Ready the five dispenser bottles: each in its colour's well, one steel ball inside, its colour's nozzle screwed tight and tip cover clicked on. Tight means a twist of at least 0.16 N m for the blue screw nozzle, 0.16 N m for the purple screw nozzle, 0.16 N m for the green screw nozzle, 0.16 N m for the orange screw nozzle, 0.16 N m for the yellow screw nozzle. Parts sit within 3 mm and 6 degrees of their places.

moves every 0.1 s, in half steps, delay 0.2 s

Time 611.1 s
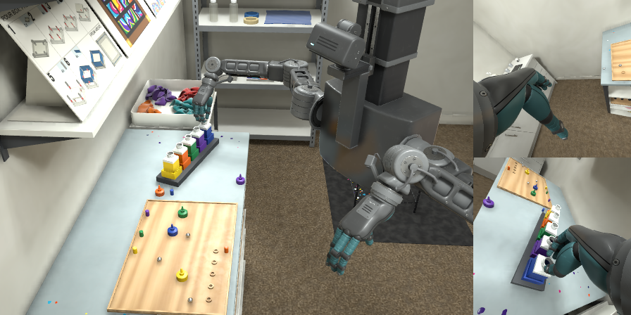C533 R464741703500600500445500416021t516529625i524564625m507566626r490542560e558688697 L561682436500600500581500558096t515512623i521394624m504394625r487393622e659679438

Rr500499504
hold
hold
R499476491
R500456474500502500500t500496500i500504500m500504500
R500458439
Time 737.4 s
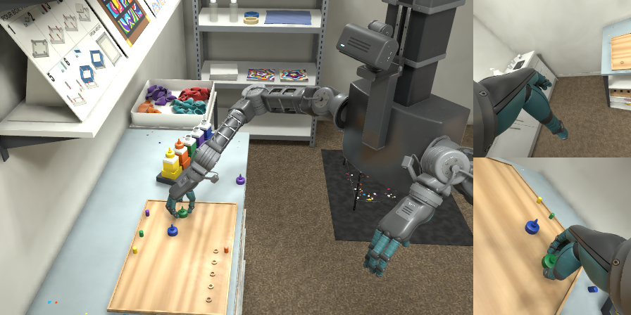C533 R451770579500600500407500462030t515524625i524569626m506569626r490541566e518701665 L581682435500600500581500558096t515512623i521394624m504394625r487393622e679678437

Rt502517495i498495498m500494497r500500497
hold
Rt501515496i499493498r500500497
Rr500500497
hold
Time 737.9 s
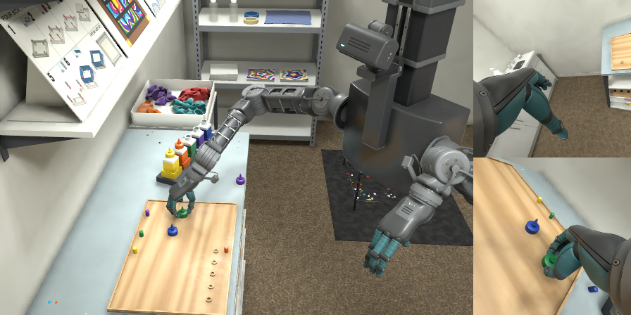C533 R451770578500600500407500462027t515526624i524567626m506568625r490541563e518702665 L581682435500600500581500558096t515512623i521394624m504394625r487393622e679678437

Rr500500497
hold
R499496502r500501497
R500472506500498500500
R499446517500494500500
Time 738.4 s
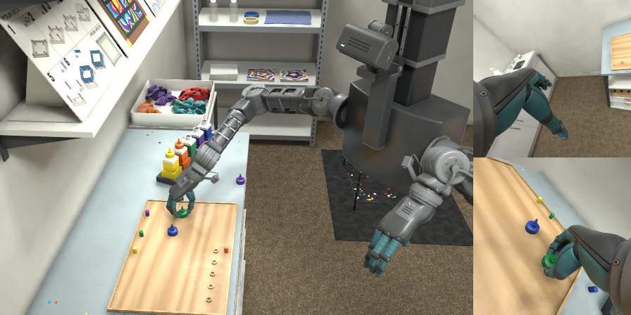C533 R451770578500600500407500462027t515526624i524567626m506568625r490541559e518702665 L581682435500600500581500558096t515512623i521394624m504394625r487393622e679678437

R498428545500482500500r500501498
R500424572500470500500
R501426590500462500500t501515496i499492498m499492497r500501499
R502432594500460500500t501517496i498491498m499491497
R499434595500460500500t502519494i498490497m500490496
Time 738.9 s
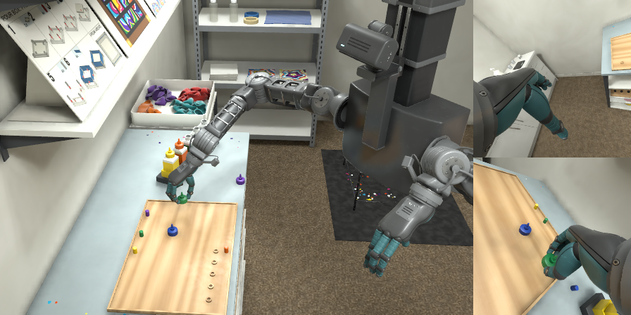C533 R451757587500600500413500452027t515526624i524567626m507568625r490542556e522689673 L581682435500600500581500558096t515512623i521394624m504394625r487393622e679678437

R497434599500460500500t502520494
R497434599500460500500e545448521
R498436597500460500500e540472519
R501440596498460499500e534488517
R501446596498460499500e523498512
